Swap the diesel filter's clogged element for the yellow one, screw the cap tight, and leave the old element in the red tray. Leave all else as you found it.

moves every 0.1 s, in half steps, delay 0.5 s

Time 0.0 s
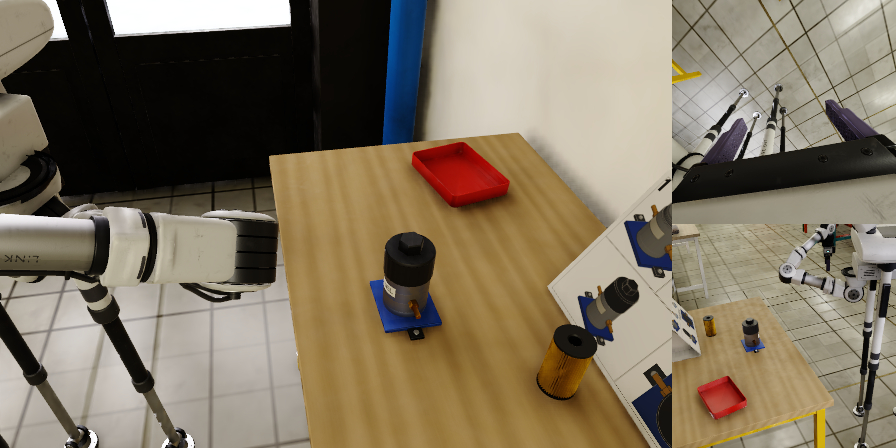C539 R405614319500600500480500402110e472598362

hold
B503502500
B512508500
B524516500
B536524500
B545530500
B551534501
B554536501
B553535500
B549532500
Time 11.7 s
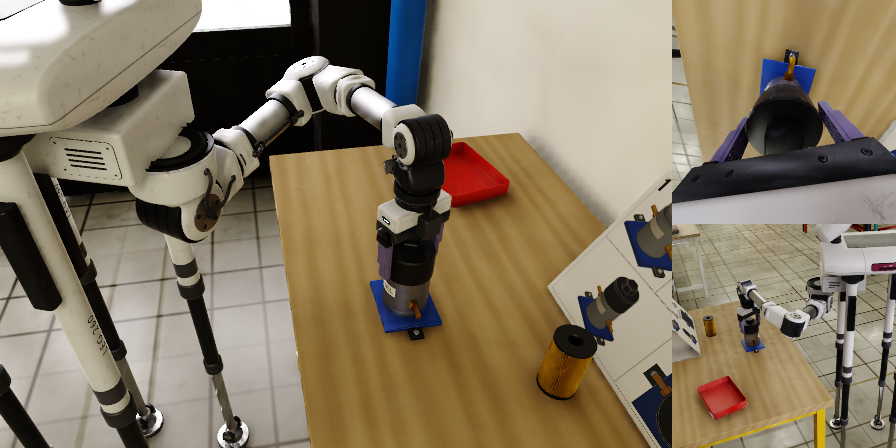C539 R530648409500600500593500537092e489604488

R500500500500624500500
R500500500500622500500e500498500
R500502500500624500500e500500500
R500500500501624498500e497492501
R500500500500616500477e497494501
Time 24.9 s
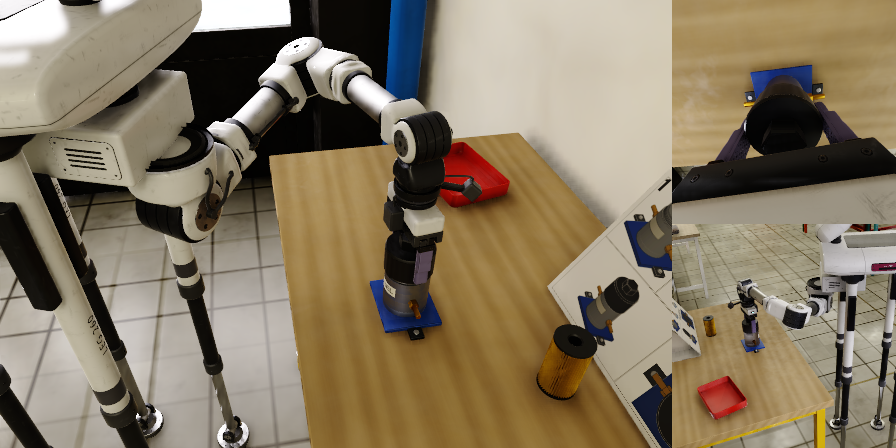C539 R531647409500600500549500413083e485591487

R499500502497376501500e494494501
R499500502497376501500e498506503
R499500502497376501500e496502502
R499500502499378502500e501514506
R497500501497376501500e496500502
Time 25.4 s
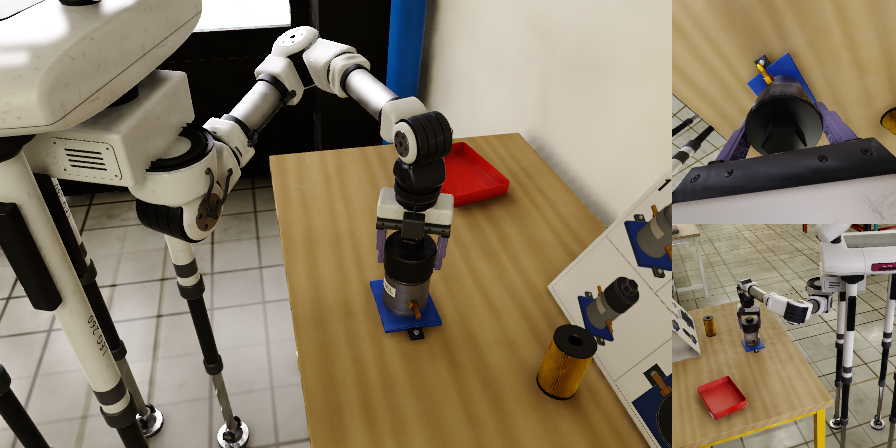C539 R531647409500600501600500492083e484589486

R497500501497376501500e498506503
R497500501497376501500e494498501
R497500501497376501500e498508503
R497498501497376501500e500508504
R497496501497378501500e498508506
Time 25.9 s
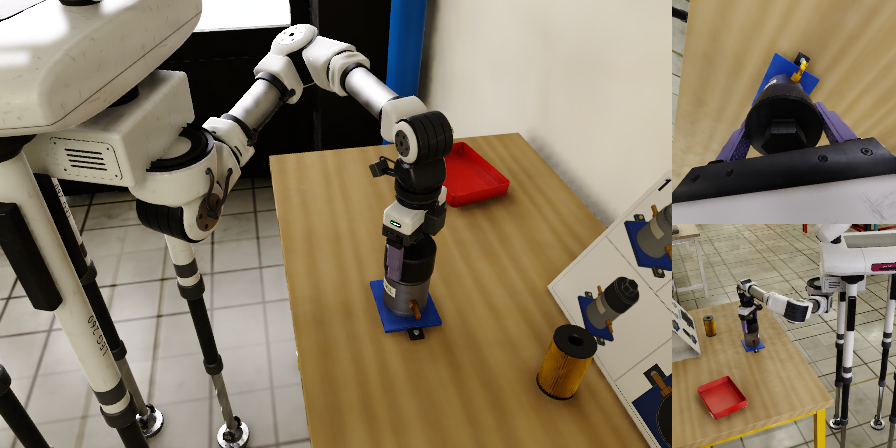C539 R531647409500600501553499585083e484589486

R498492499497378501500e496500502
R498488499497384501500e496502502
R498488499498424499500e496500502
R500496500500468500500
R500500500
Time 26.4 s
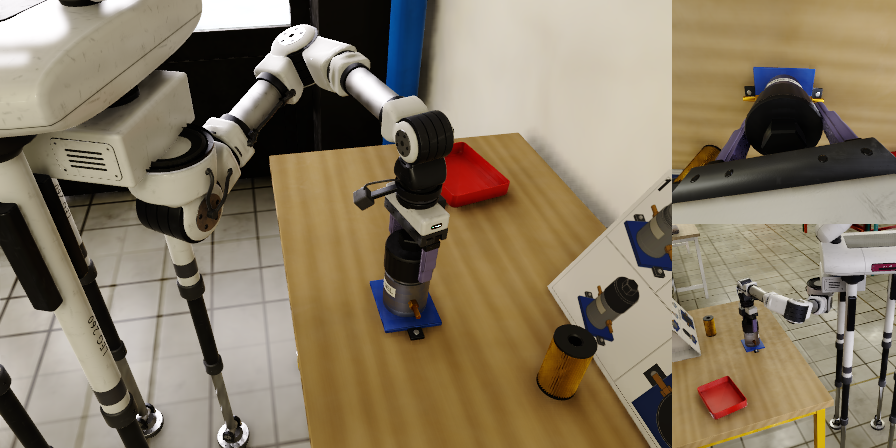C539 R531646410500600501439499579083e484589486

hold
hold
hold
R500482500500498500500
R500462500500496500500
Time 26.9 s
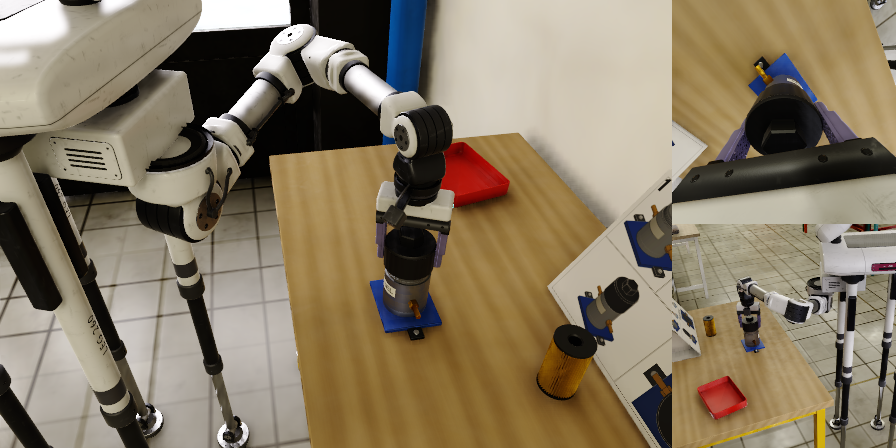C539 R530645409500600500403500525083e484589487

R500448500500494500500
R501446503500492500500
R509452520500492500500
R518460542500490500500
R531472574500486500500
R542484602500484500500e461516528
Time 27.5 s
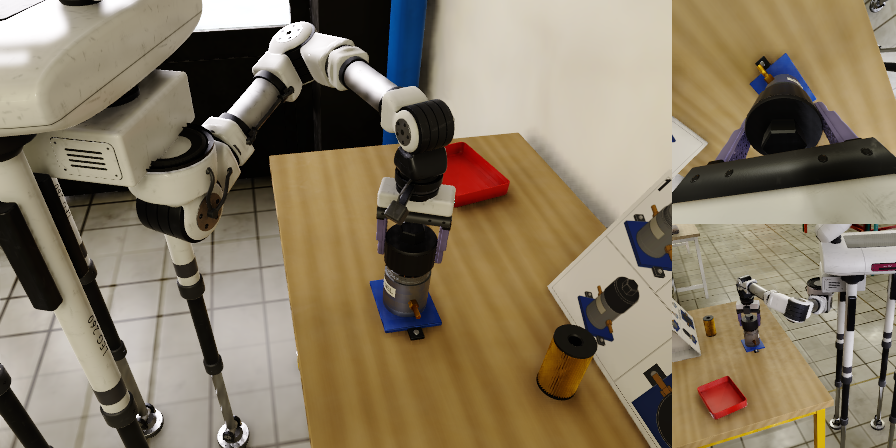C539 R531641409500600500403500524083e483587486

R548500615500482500500e465526530
R547520610500482500500e469530527
R537558587503482499500e479534522
R526596559503482499500e489546521
R515618533501482498500
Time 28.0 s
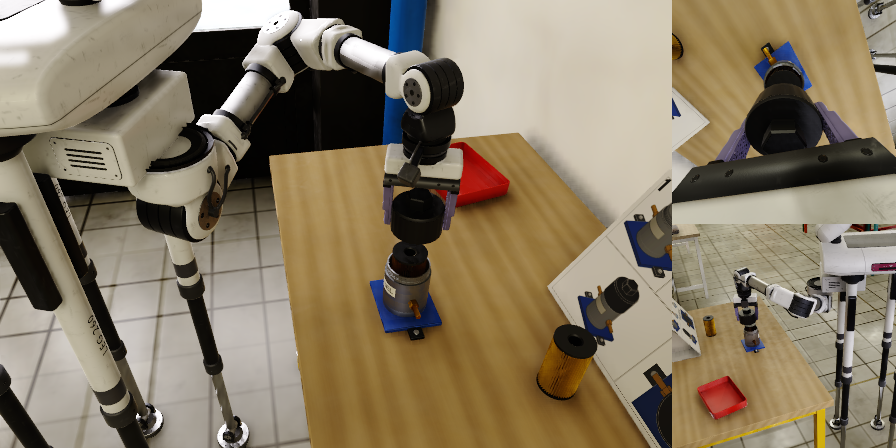C539 R534630418500600500401500515083e478583487

R508620517500484500500
R503602507500486500500
R501580503500488500500
R500560500
R500546500
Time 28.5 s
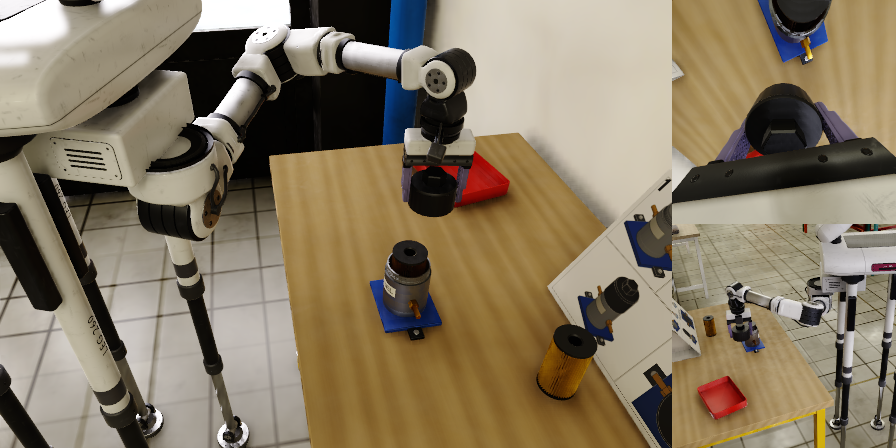C539 R544643443500600500400500497083e471595495

R501536498
R498528499500498500517
R498514499
R500504500501500498500
hold
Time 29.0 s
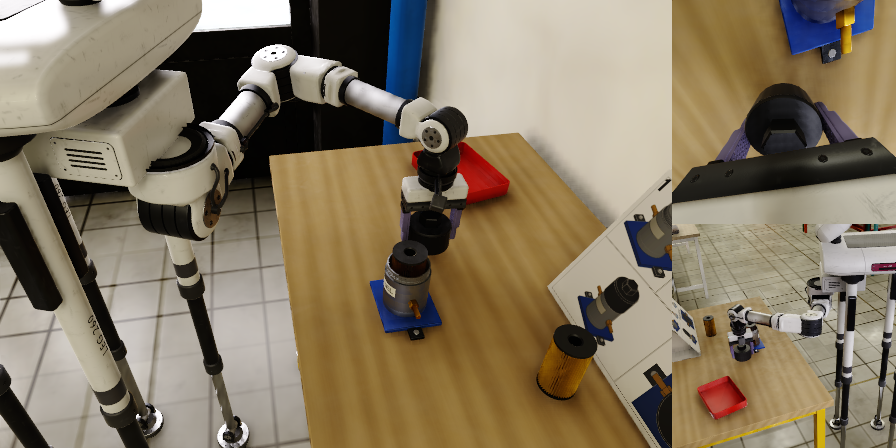C539 R545666444499600500401499488083e472603497

hold
hold
hold
hold
R500480500500504500500
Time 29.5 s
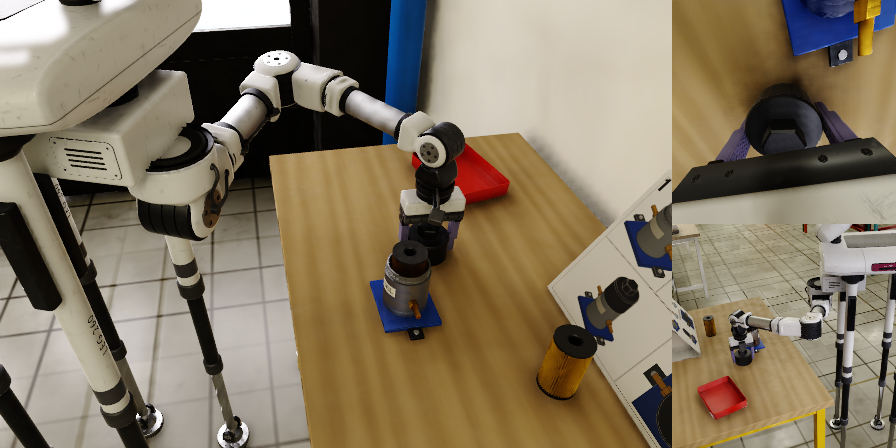C539 R545670444500600500401500487089e472605497

R500456500500506500500
R499432502500510500500e495476497
R500420500500512500500
R500428500500512500500
R499438497500510500482
R494428487500512500500
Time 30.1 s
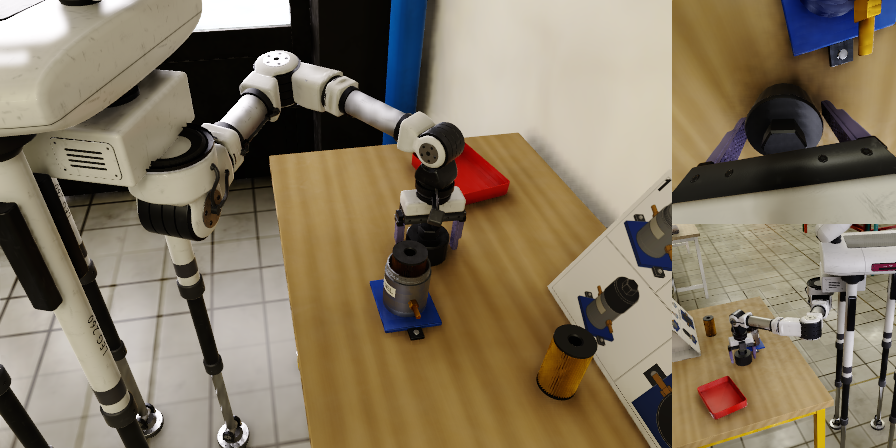C539 R545668444500600500401500489100e472603497

R487410468500516500500
R472414435500520500500
R461436404499522502500
R452468385499522502500e540474471
R452494382499520502500e547484471
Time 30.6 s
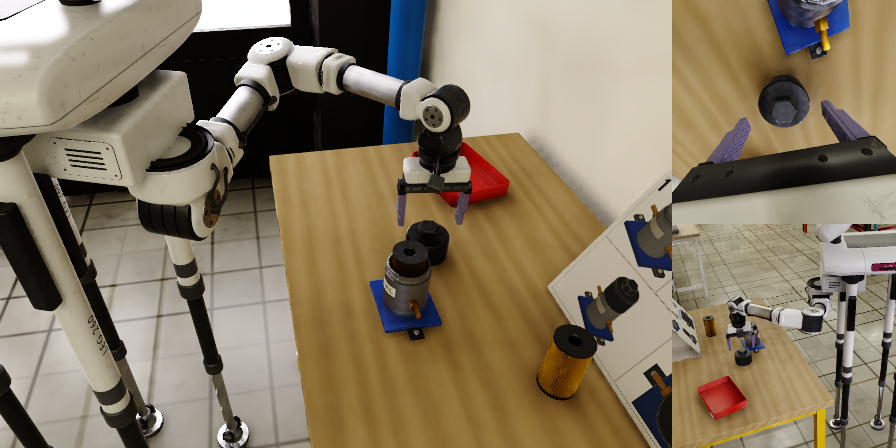C539 R544650444500600500400500498100e470595495

R457516400500518500500e545492474
R469530426500514500500e539500480
R482540460499508502500
R493546484499504502500
R499544497
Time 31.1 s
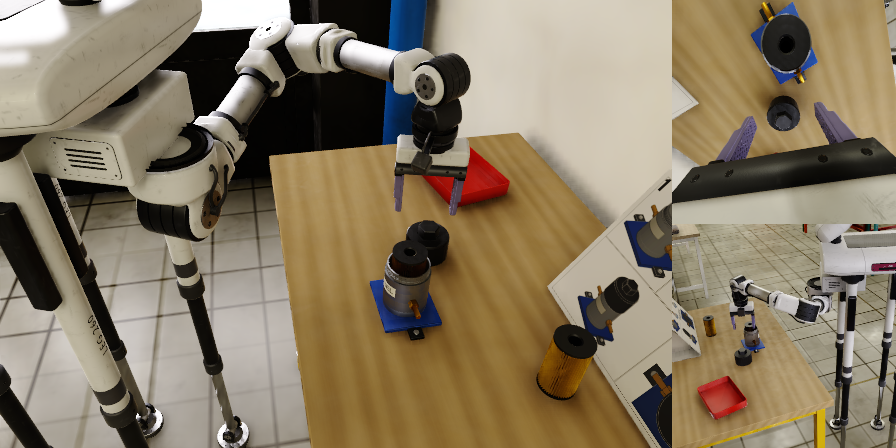C539 R536634423500600500401500516082e478586489

R500536500498500499464
R500520500
R500508500500500500500
hold
hold
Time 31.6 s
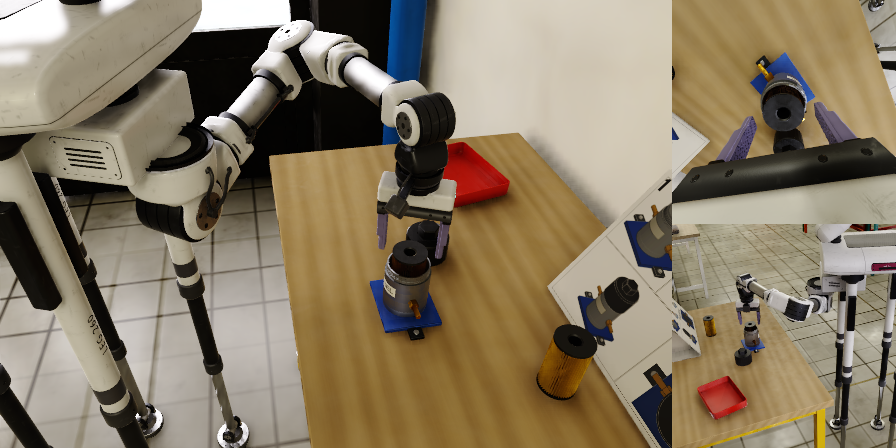C539 R531643410500600500403500525082e484588486

hold
hold
hold
R500480500500496500500
R500456500500490500500
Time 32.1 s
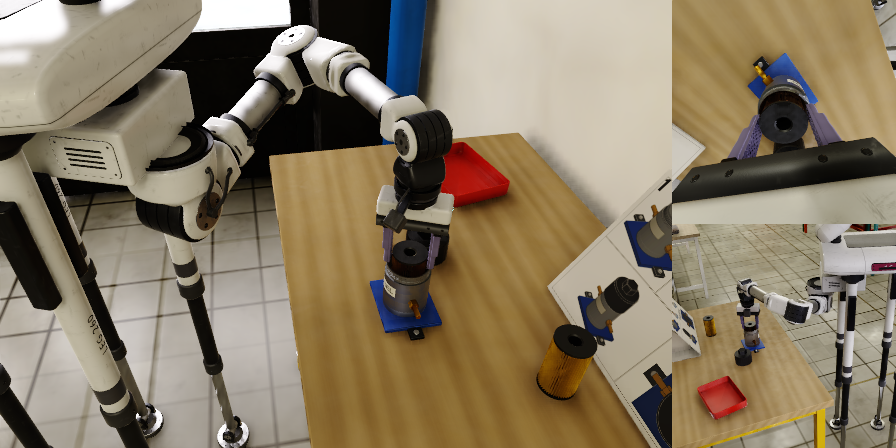C539 R531646409500600500403500525057e484589487

R500424500500482500500
R500406500500478500500
R500412500500480500500e487460487
R501432503500482500500
R509450520500484500500
R520460543500482500500e485502509
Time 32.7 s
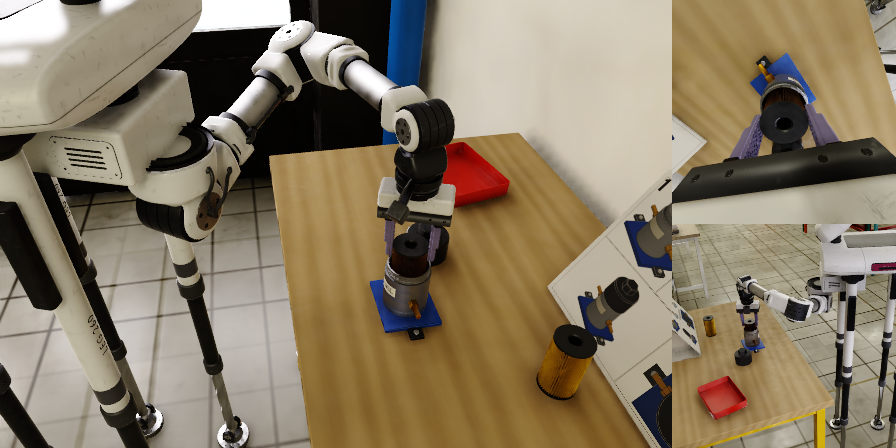C539 R531638410500600500402500519057e482585486

R534472578500478500500e479520522
R545484604500472500500e469522527
R552492620500468500500
R553498623500468500500
R554500624502468501500
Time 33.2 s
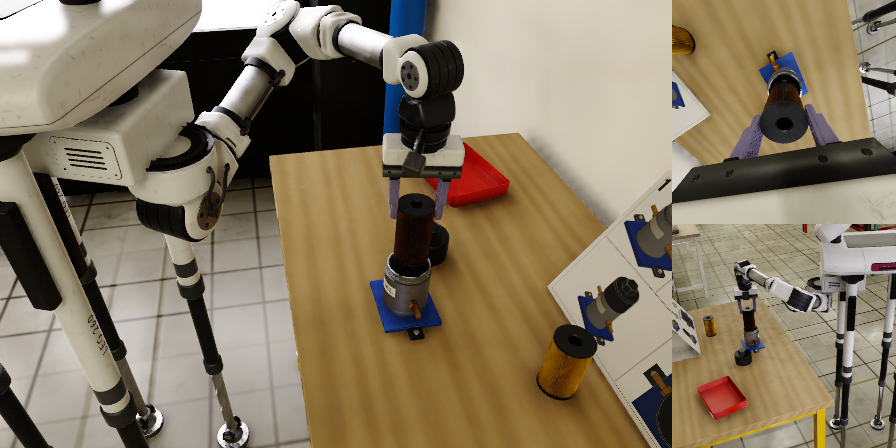C539 R532621413500600500400500502057e478578484

R554502624503468499500
R553502623501468498500
R553502623501468498500e504512505
R554504624503468499500
R555510622503468499500
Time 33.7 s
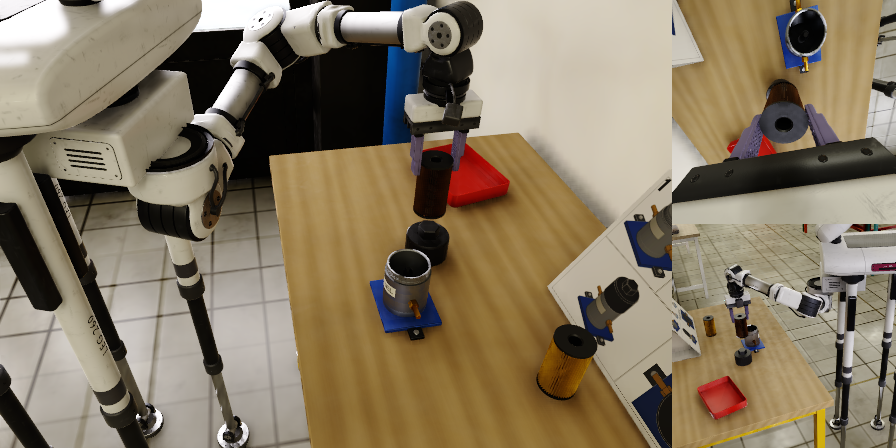C539 R543619439500600499402500478057e472582490

R554518621501468498500
R552526620501468498500
R550538612501468498500
R546550600503470499500
R533558571503476499500
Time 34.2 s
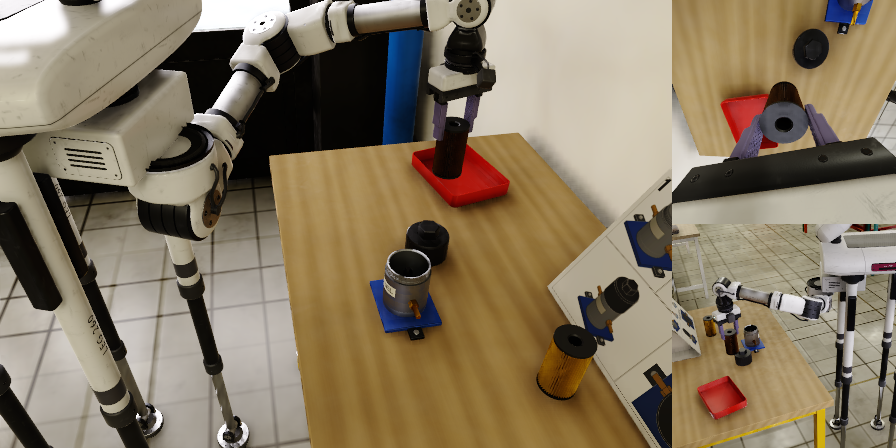C539 R557620474500600500414499449057e472585491

R521558542503482499500
R510546518501490498500
R504532505500494500500
R502518501
R501512498
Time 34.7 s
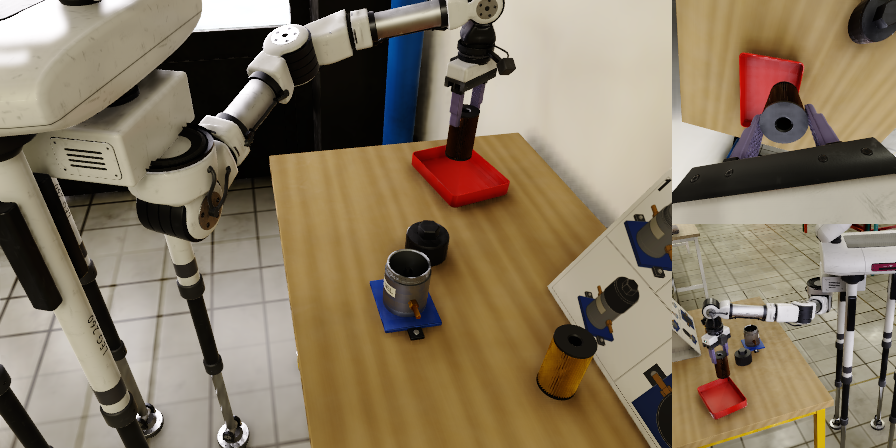C539 R568630501500600500430499428057e481591489

hold
hold
hold
hold
hold
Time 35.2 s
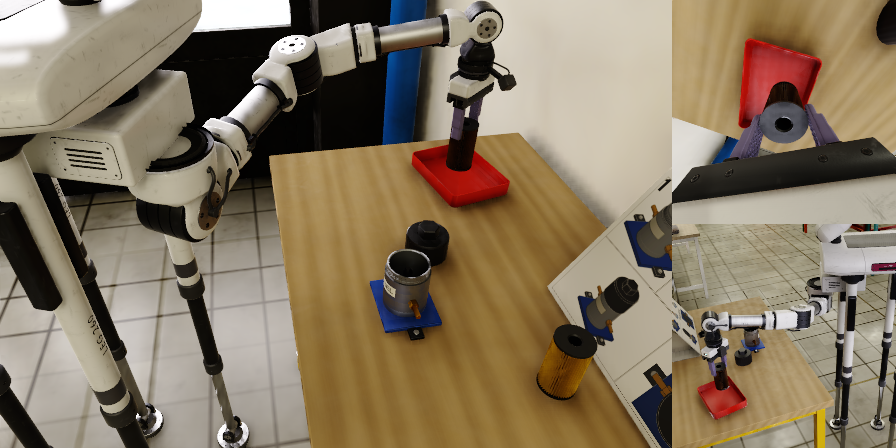C539 R569638503500600500434500425057e482595490

hold
R498500499
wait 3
R500514500
R500532500
R500550500
R500554500
R500544500
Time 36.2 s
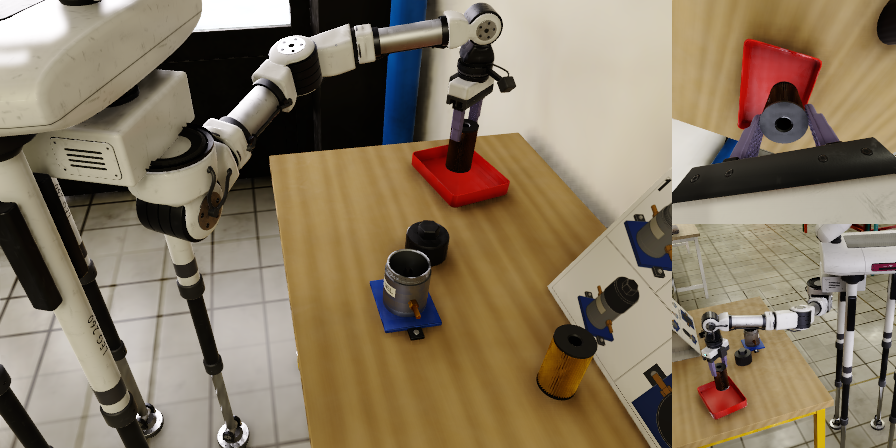C539 R569638503500600500434500425057e481595490

R500526500500500500524
R500512500
hold
hold
hold
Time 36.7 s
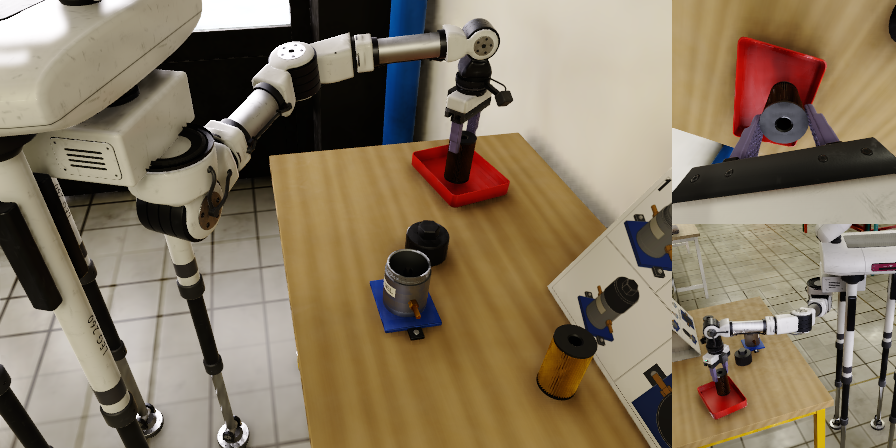C539 R569647503500600500434500425057e480599492

hold
hold
hold
R500482500500504500500
R500464500500506500500
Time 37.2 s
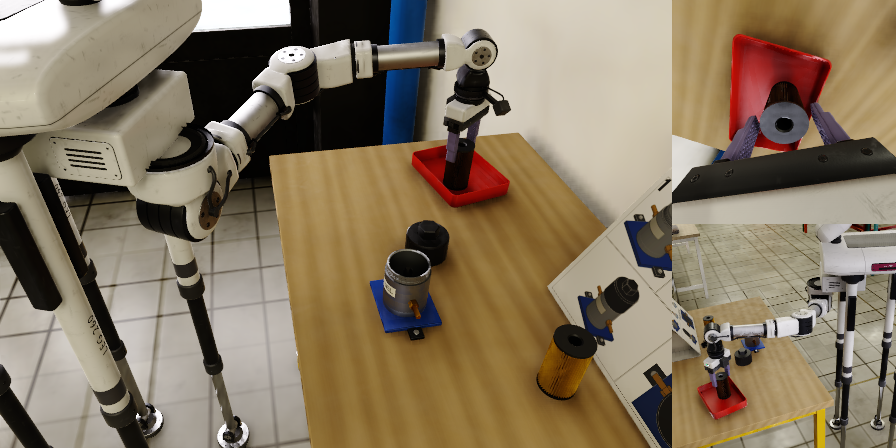C539 R569651503500600500434500425079e480601492

R500454500501508498500
R499454494500508500500
R504446472500512500500
R507442440500516500500
R510454405500522500500e513482487
R513474383500524500500
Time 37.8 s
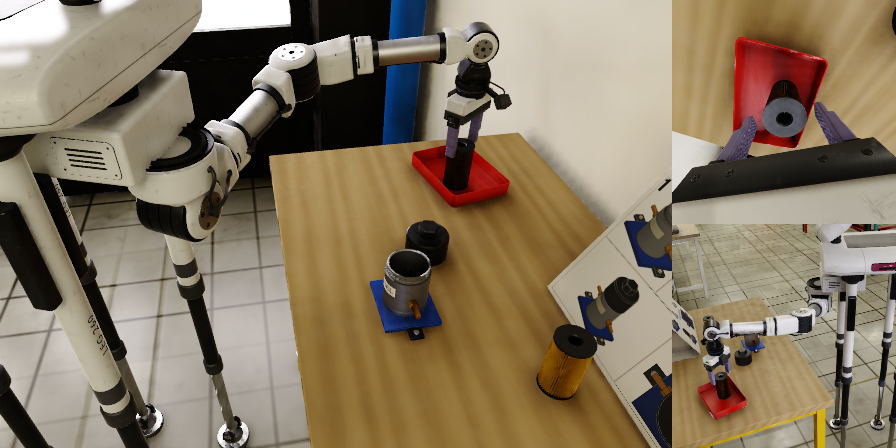C539 R569645503500600500432500427081e481598492

R516492370500524500500
R514498369500524500500
R513498366499524502500
R513498366499524502500
R515500368500524500500
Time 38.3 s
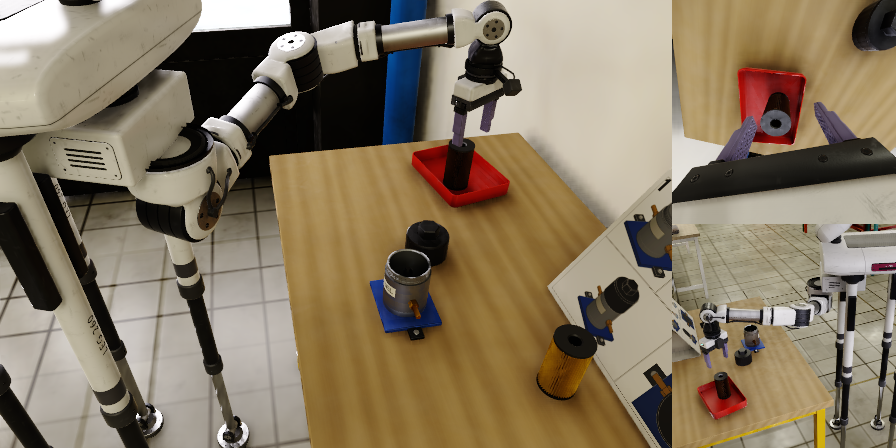C539 R571634488500600500422500437081e482593489

R514502369498524499500
R514500369498524499500
R515500368499524502500
R515500368500524500500
R515502368500524500500e557506436
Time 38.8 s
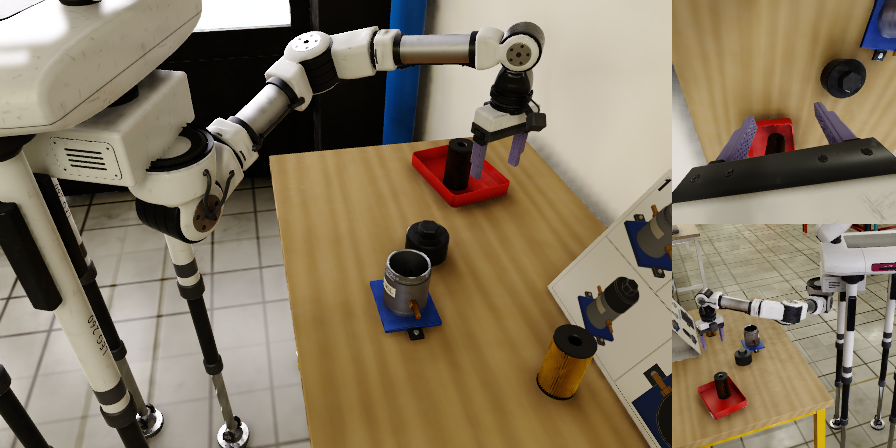C539 R575633455500600501411500455081e490591483

R514502369498524499500
R515504368498524499500
R514504369500524500500
R514504369500524500500
R515508372500524500500
